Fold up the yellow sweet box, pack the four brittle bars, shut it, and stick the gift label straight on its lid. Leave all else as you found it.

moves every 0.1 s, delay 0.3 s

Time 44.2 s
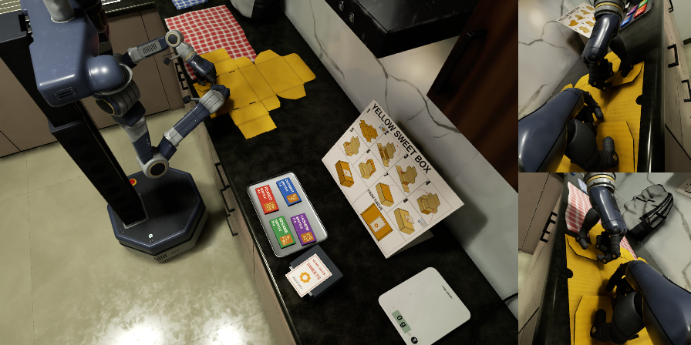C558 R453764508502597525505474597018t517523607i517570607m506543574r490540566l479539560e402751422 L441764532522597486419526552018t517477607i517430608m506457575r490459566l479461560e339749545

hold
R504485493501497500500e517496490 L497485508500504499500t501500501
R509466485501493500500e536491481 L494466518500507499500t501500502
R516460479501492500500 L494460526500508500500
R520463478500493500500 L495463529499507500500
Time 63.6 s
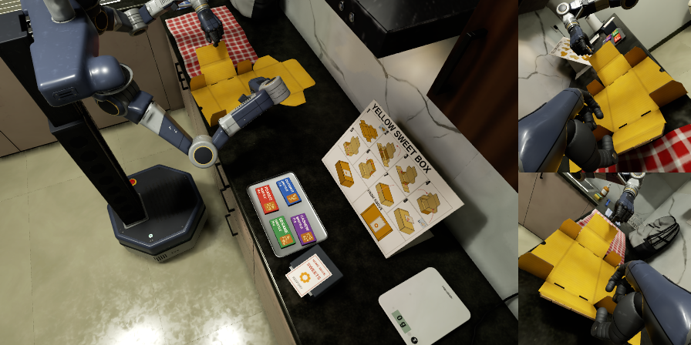C558 R495732481494598518462481591015t517526606i517569608m506543574r490540566l478539560e454719412 L446732562517598488447519583016t517474606i517430608m506457575r490460566l479461560e359722584

R519494515496500495500 L479493485514498488500
R517497516496500496500 L481496484513498488500
R515500518497500496500 L484501482513498488500
R511506521497500496500 L488507479513499487500
R507512525498500497500 L491513474512499487500e478529456
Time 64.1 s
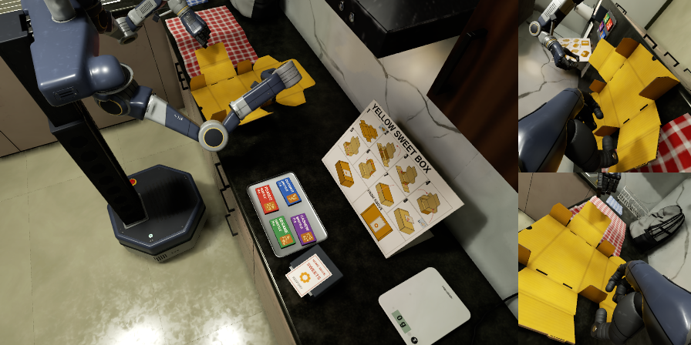C558 R507729489500600510461491592016t517525607i517569608m506543574r490540566l478539560e462707420 L436728556537592514447509584017t517475607i517430608m506457575r490460566l479461560e346730578

R503513524499501497500 L493515474510499488500e479528449
R500511519 L496513479507500491500e484523450
R499510514500500498500 L497512484505500494500e487516454
R499510513 L499510486505500494500e484507467
R498511514500500498500 L500510485505500493500e476497490
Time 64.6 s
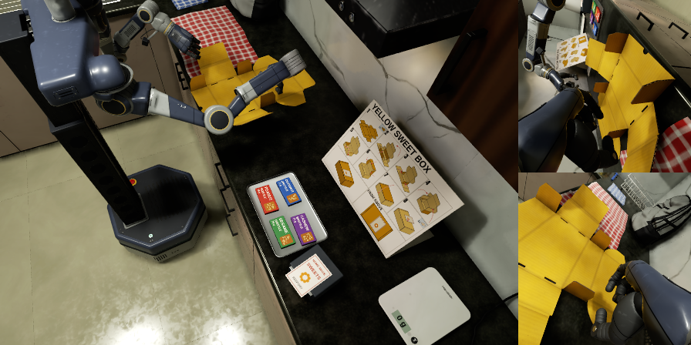C558 R513734501506600505461498592016t517525607i517569608m506543574r490540566l478539560e465703430 L431732545557575535445502584017t517475607i517430608m506457575r490460566l479461560e335744557

R498515516 L499516483506500493500e464484517
R498520518499500498500 L497523481506500492500e462475531
R498524513 L497527485503501494500e471476530
R499525505 L497528492e484482522
R500517500 L498519496500501500500e493490513
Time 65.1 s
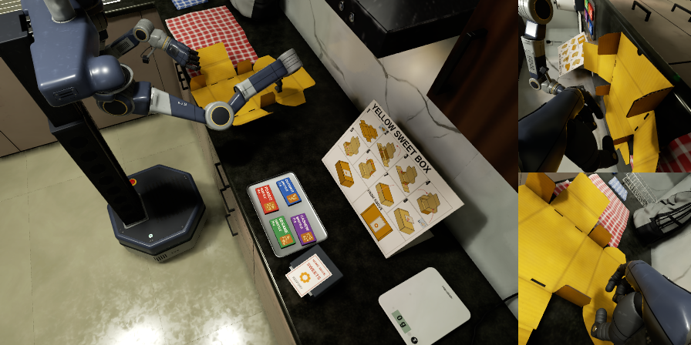C558 R512740509509600505461499592016t517525607i517569608m506543574r490540566l478539560e464704436 L432738537565562543445500583017t517475607i517430608m506457575r490460566l479461560e322745547

R499507499 Le499496506
R499500499
L499500500
hold
hold
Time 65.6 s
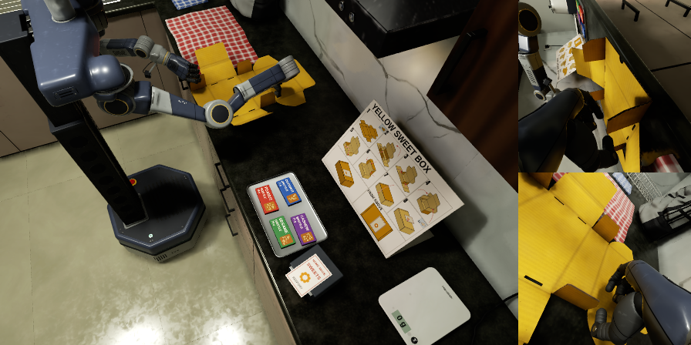C558 R512751512510599504461500592016t517525607i517569608m506543574r490540566l478539560e463707439 L432749533569558544446500584017t517475607i517430608m506457575r490460566l479461560e313737556

R494506496t500505500i500495500 L493507496t500495500i500505500e494494504
R489513493 L488514493e488489508
R491513494i501495500 L491513494i501505500e492491507
R496508498t500502500i501495500 L496509497i501505500e498495506
R499504500i501495500 Li500505500e501498504
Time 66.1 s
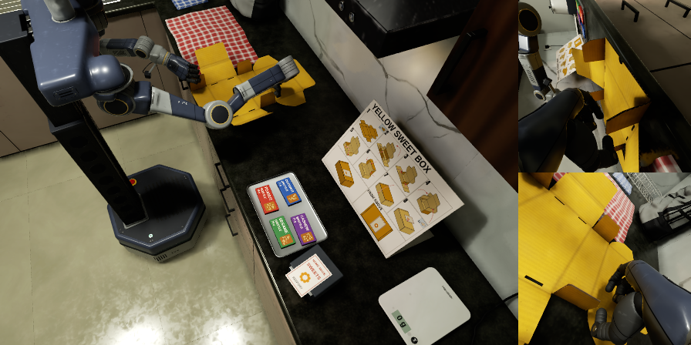C558 R512752512510599504461501592015t517526607i517568608m506543574r490540566l478539560e462708438 L431750533569558544446500584015t517474607i517431608m506457575r490460566l479461560e312736557

Rt500502500i500495500 Lt500498500i500505500
Rt500503500i500495500 Lt500497500i500505500
Rt500504500i500495500 Lt501496500i501505500
Rt501504500i501494500 Lt501496500i501505500
Rt500504499i501494499 Li500505500
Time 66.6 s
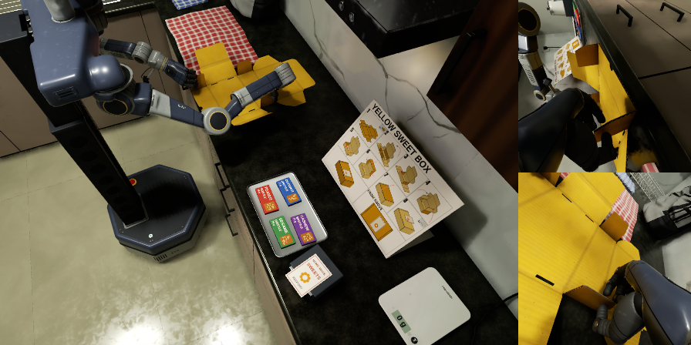C558 R510756511510599504461500592006t517531607i518560608m506543574r490540566l478539560e461711436 L429754531569558544446500584006t517470607i518439608m506457575r490460566l479461560e310733559

Rt500501498i500498498 Lt500497500i501505500
R498499499501500499500t501506495i501495495m500500498r500501498l501500498 L500500500500500501500t500502499i500501499
R496497498503500493500t502513492i503489492m500500497r501500497 L503497501497500506500t500497497i501504497m500500498r500499499l500500499e517502512
R493494497505500487500t502517489i503487490m500500497l501500497 L507494501493500511500t501490494i502509494m500500497r500500497l500500497e532503521
R491493497506500485500t502512493i502491494m500500497r500500497 L508493500491500514500t502484491i503514490m500500497r500500497l501500497e538506518
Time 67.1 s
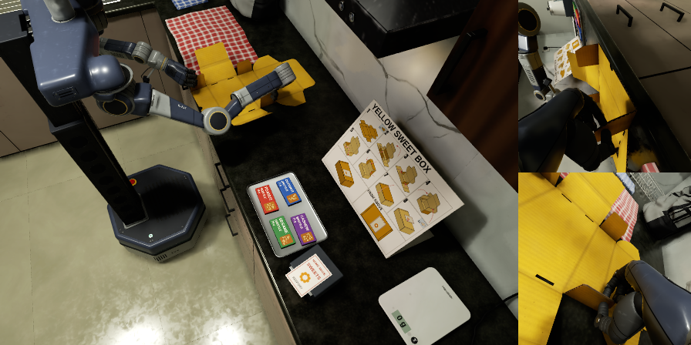C558 R510756511510599504461500592000t517534607i519552607m506543574r490540566l478539560e461711436 L429754531569558544446500584000t518465607i519447608m506457575r490460566l479461560e310733559

R490494497507500484500i502492495m500500497r500500497l500500498 L508494501491499514500t502483490i503514489m500500497r500500497
R489495497507500484500t501511494m500500497r500500497l500500498 L508495501491499514500m500500497r500500497l501499498
R488496498507500485500t501513493i502491494m500500497r500500497l500500498 L509496501491500514500t503481488i504517488m500500497r500500497l501500498
R487496499506499485500t501515491i502490493m500500497r500500497l500501498 L510497502491500514500m500500497r500500497l500500498
R487497499506499484500t502517489i503488490m500500497l500501498 L510498502491499514500t503481488m500500497r500500497l500500498
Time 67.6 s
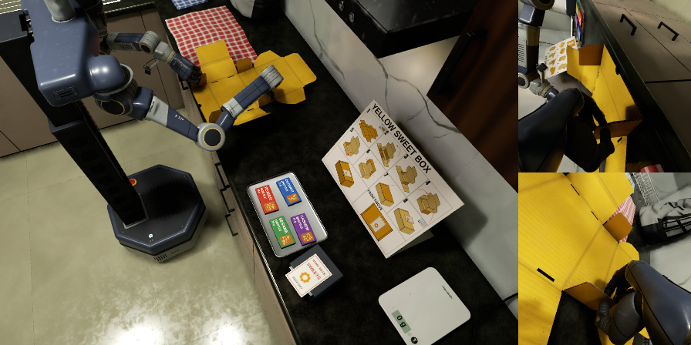C558 R507753510531594513461500592000t518536605i520550605m506545571r490540562l479540556e455721425 L432753532555575536446500584000t518464606i519449607m506457571r490460563l479461557e324735567

R487498499506500485500i503487489m500500497r500501498l500501498e476519487 L510498502491499513500
R487498499506500486500t503520488i504483488m500500497l500501498 L510497502492499512500t504480487m500500497r500499498l500499498
R487499500506499487500m500500497 L511498502492499512500
R486500500506499487500r499501499l500501499 L511499502492499512500
R486500500506499487500 L511500502492499512500t505480486m500499498r499499499l500499499
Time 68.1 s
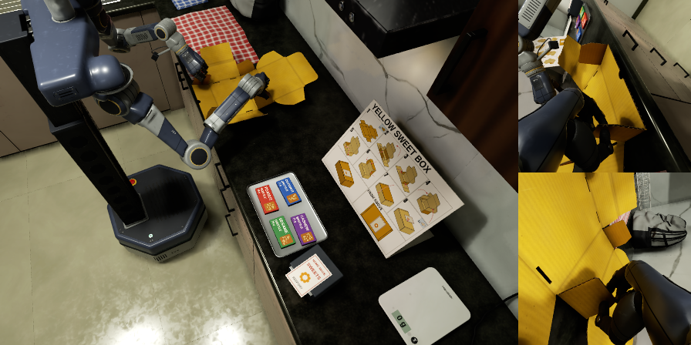C558 R503751509557579523462501592000t517536606i520551606m506545566r491540558l478541553e442733416 L436752532533592521446500584000t516464607i519449608m506457566r490460559l479460553e343735572

R486501500505499488500 L511501502493498511500
R485502500503499492500t503521486i504484486m500500499r500502499 L512503503496498506500
R484503499 L513504503m500499500r500499499
R488504500 L510504503
hold
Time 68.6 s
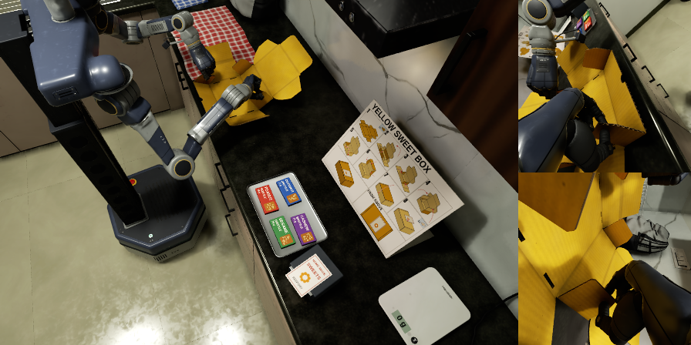C558 R499750508574559531462500592000t517535607i519550608m506545563r490541556l478542551e427742414 L440751532510599507447500585000t516465606i519449608m506456563r490459557l478459552e357729578

hold
hold
L501504502500499500500
hold
Rt505520488i504483485 Lt506481488i504517485r500499499
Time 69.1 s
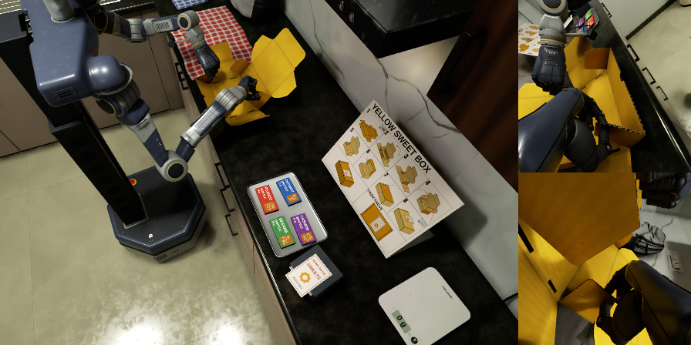C558 R496750507577556531462500593000t515536606i519550608m506545562r490543556l478542551e422745414 L443751532509599505446500584000t515464606i519449608m506455563r490458556l478458551e360728578

hold
hold
R493504498499502502500 L503504507500502499500
R490504492499506502500 L508504513500507499500
R487506489499506501500 L511506516501506500500t506481489
R486508489 L513508515501502500500
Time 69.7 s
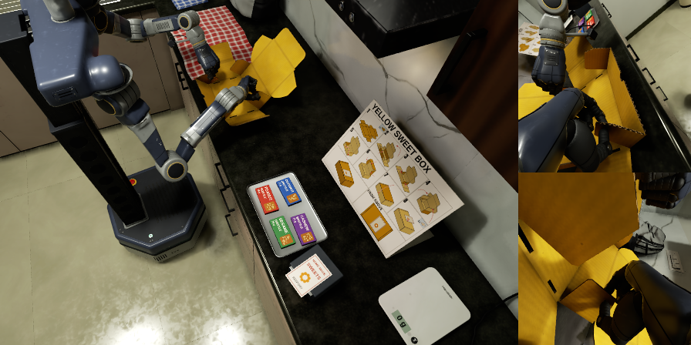C558 R496749507577556531463500593000t515536606i519550608m506545562r490543556l478542551e422745414 L443752532508600505447500585000t515464605i519449608m506455563r490457556l478458551e361728578

R486511489 L514511514
R486513489 L514513513
R488514490 L511513511t506482491
R491514491 L508512510
R494512493 L506510508
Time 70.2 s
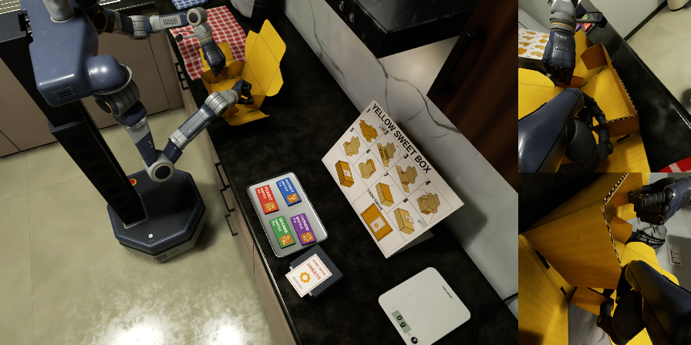C558 R490751501579556526469500595000t515536606i519550608m506545562r490543556l478542551e409749416 L449753539509600504454501589000t516463604i520449607m506455563r490457556l478458551e365725579

R496510495 L505509506
Rt505519489i504483484
hold
hold
R500506498 L501504503500493502500
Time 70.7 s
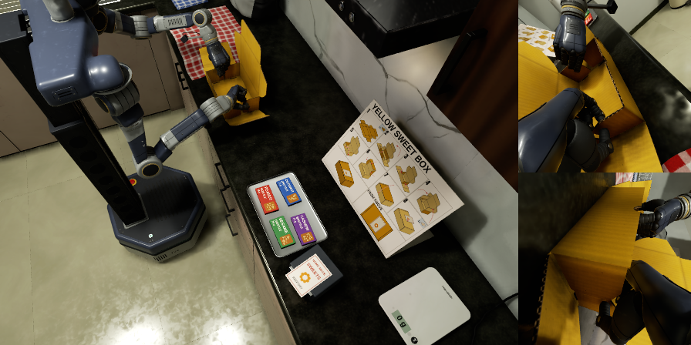C558 R486754498579556526469499595000t516536606i520550608m506545562r490543556l478542551e398752422 L453756543509600504453501589000t517463605i520449607m506455563r490457556l478458551e367724579

R500507498 L501504503498486505500e497500501
L501504503496487507500
L500504502495490508500
L500505501495492509500
L500505500495493508500
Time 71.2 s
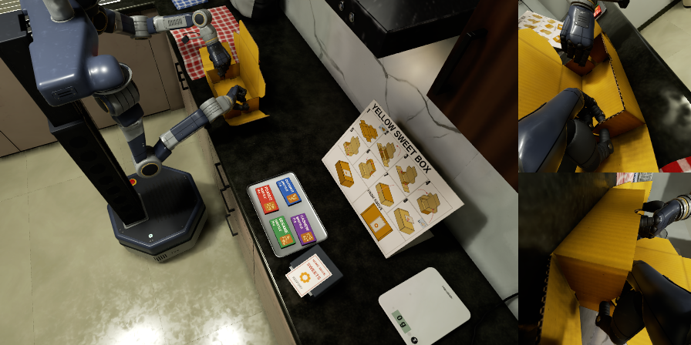C558 R486754498579556526469500595000t517536606i520550607m506545562r490543556l478542551e397752422 L453757543504600501443501582000t517463605i520449607m506455563r490457556l478458551e366725579

L500506500497495505500
L500507501500497503500
Lt506481488
hold
Rt503515493i503486489
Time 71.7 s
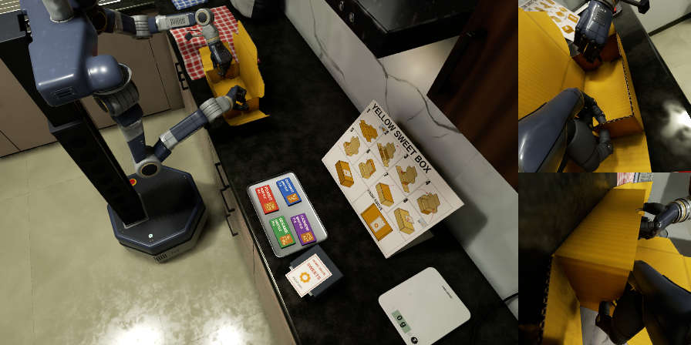C558 R486754498578556526469500595000t517536606i520550607m506545562r490543556l478542551e397752422 L453756543494599492435502576000t516464606i520450607m506455563r490457555l479459551e368724579

R501504499t501505498i501495497
R501503499t500499500i500501500
R502502499t500498500i500502501
R500499498500500501500t500496500i499503500
R493488494500499504500t500496500i499504500
R488476489501498507500t500489501i498515500m500499505r500498504l501498503e514498487
R490474488502497511500t500488500m500498507r500499504l500499503e528494477 Li504515488
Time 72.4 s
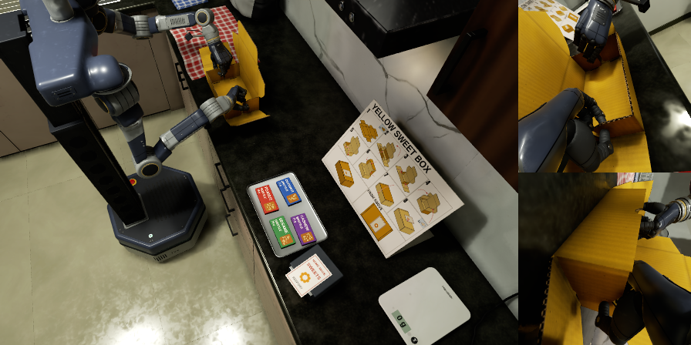C558 R486755498578557525469500595000t517535606i520551608m506545562r490543556l478542551e398752422 L453756543494600493435502576000t517464606i520450607m506455563r490457555l479459551e368724579

R496478487502496514500t500494500m500498507r500498507l500498505 L499507502
R499480487502496516500t500502500m500500506
R500480487502496517500m500500505r500500504l500500502
R501480486503496516500r500500502l501500502
R502482485503496516500r500500502
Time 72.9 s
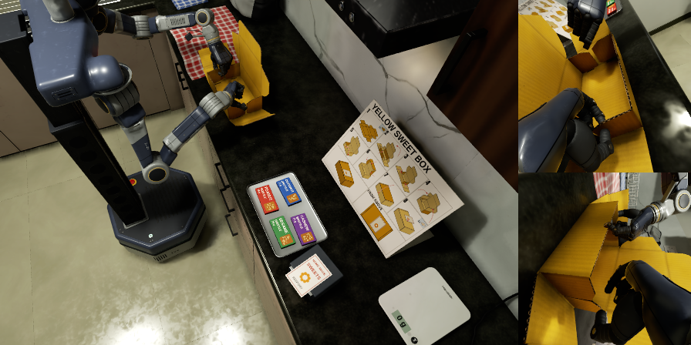C558 R482745493567568530465493594018t517522607i518567608m506543569r490541560l478540554e408749414 L453756543494600493435502576000t517464606i520450606m506455563r490457555l478458551e368724579

R503484483503497516500l500500502
R505486482504498516500r500500501l500500502
R507487480504499516500
R508489479504500516500
R509491478504501516500
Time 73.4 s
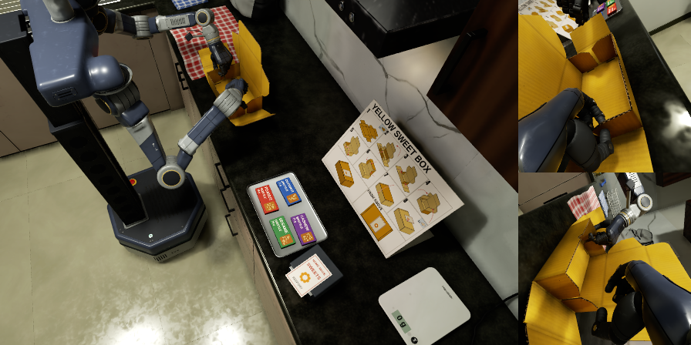C558 R482735485541583537464478590014t517526607i517567608m506543574r490540565l479540558e425741405 L453756542494600493435502576000t517464606i519450606m506455563r490457555l478459551e368724579

R510492477504501516500e510488490
R510491476504501516500
R510491475504501515500
R510492476504501515500 Lt506480488i503515489
R510493478503501515500
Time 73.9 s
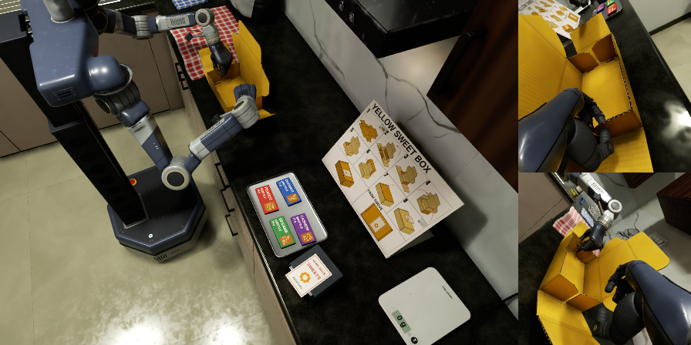C558 R485729473515589544473461588014t517526607i517567608m506543574r490540566l478540560e432734400 L453756542494600493435502576000t517464606i519450607m506455563r490457555l478459551e368724579

R506496487502500510500
R501498496501500503500
hold
hold
hold
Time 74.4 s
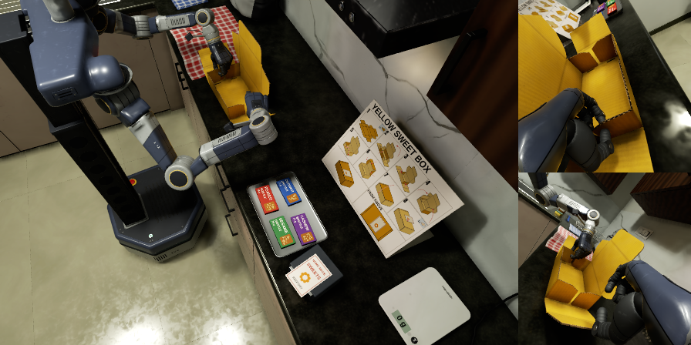C558 R490725462492587549486450585014t517526607i517567608m506543574r490540566l478540560e437729397 L453756542494600493435502576000t517464606i520450607m506455563r490457555l478459551e368724579

hold
R500501501
hold
hold
hold
Rt501500501i500502502m500500501
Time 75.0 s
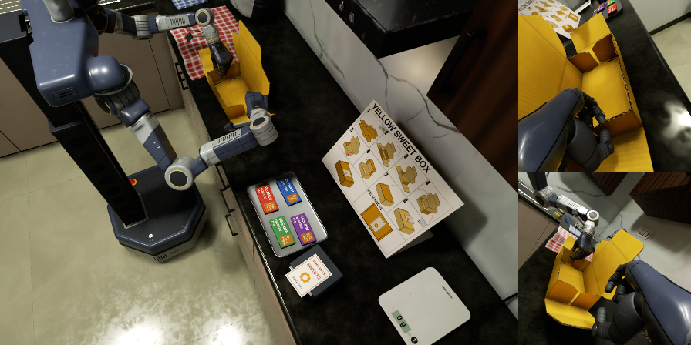C558 R490725462492587550486450585014t517526607i517567608m506543574r490540566l478540560e436729397 L453756543494600493435502576000t517464606i520450607m506455563r490457555l478459551e368724579

Rt501494508i499509510m499501511
Rt500481516i501523517m498510532
Rt499470515i504530513m499539546
Rt500471507i506525504m501559536
Rt499481500i505512499m502543516
Rt498492498i503505499m502525501
Rt498497499m500510499
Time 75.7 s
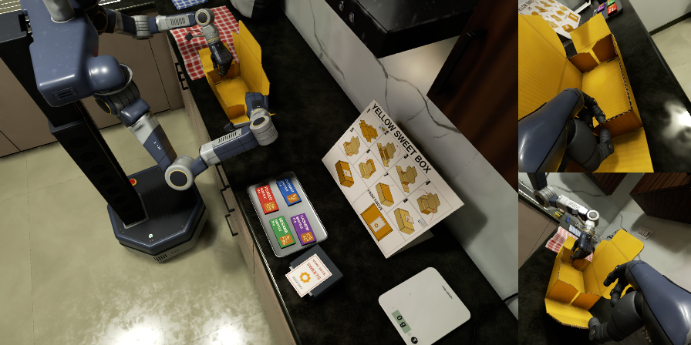C558 R490725462492587549486450585052t517507623i518592626m504556610r490540566l478540560e436729397 L453756543494600493435502576000t517464606i520450607m506455563r490457555l478459551e368724579

hold
hold
Rm500501500
R501500499t500508502i500497501m500496500
R508502493500498500500t500517501i500489501m500488500
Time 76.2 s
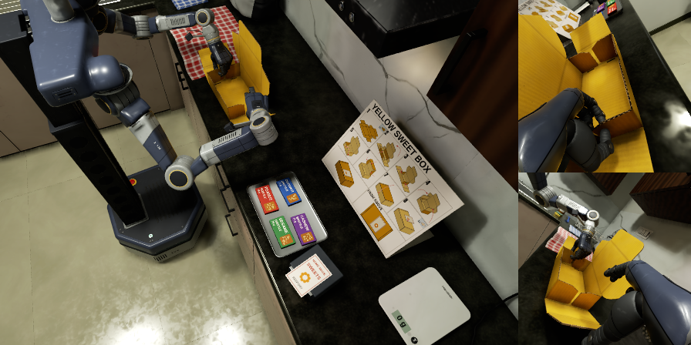C558 R490725462492587550486450585096t515488623i524606624m506606625r490540566l478540560e436729397 L453756543494600493435502576000t517464606i520450607m506455563r490457555l478459551e368724579

R517503485500496500500i500489501m500488500
R521504481500495500500t500511500i500489500m500488500
R521504480500495500500t500512500i500489500m500488500
R516507482t500507500i500489500m500488500e513484496
R510510485t500506500i500490500m500495500
R505515490500500500500i500496500m500495500 Lt507480487i503515489
